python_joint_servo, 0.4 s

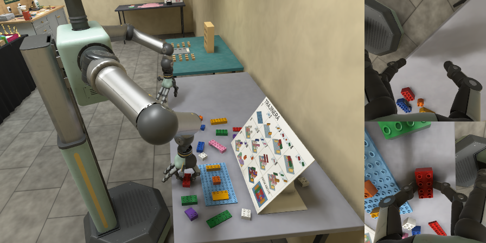R joints 70 80 -111 124 -56 -24 -23, 297 -376 773, 0 1 -100, -87 50 1, 25, tips 0 -23 144, 23 97 134, 0 20 145, -23 97 134. L joints 77 49 -99 103 -74 -13 -13, 475 259 820, 0 1 -100, 92 39 0, 76, tips 0 48 145, 23 -102 129, 0 -46 146, -23 -101 131. Torso joints 759. Base. Camera 38 -1030 1558, 30 77 -57, 91 -40 -6
right.servo_j([1.219, 1.392, -1.933, 2.162, -0.981, -0.421, -0.399])
right.gripper.move(0.025)
right.move_thumb(0.000, -0.023, 0.144)
right.move_index(0.023, 0.097, 0.134)
right.move_middle(0.000, 0.020, 0.145)
right.move_ring(-0.023, 0.097, 0.134)
left.servo_j([1.351, 0.849, -1.732, 1.805, -1.289, -0.224, -0.227])
left.gripper.move(0.076)
left.move_thumb(0.000, 0.048, 0.145)
left.move_index(0.023, -0.102, 0.129)
left.move_middle(0.000, -0.046, 0.146)
left.move_ring(-0.023, -0.101, 0.131)
torso.move(0.759)
base.move(0.000, 0.000, 0.000)

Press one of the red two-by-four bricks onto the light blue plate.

right.servo_j([1.292, 1.445, -1.868, 2.114, -1.080, -0.309, -0.522])
right.gripper.move(0.010)
right.move_thumb(0.000, 0.003, 0.133)
right.move_index(0.023, 0.089, 0.140)
right.move_middle(0.000, -0.016, 0.126)
right.move_ring(-0.023, 0.089, 0.140)
left.servo_j([1.351, 0.848, -1.732, 1.804, -1.289, -0.224, -0.227])
left.move_index(0.023, -0.102, 0.130)
left.move_middle(0.000, -0.047, 0.146)
left.move_ring(-0.023, -0.104, 0.128)
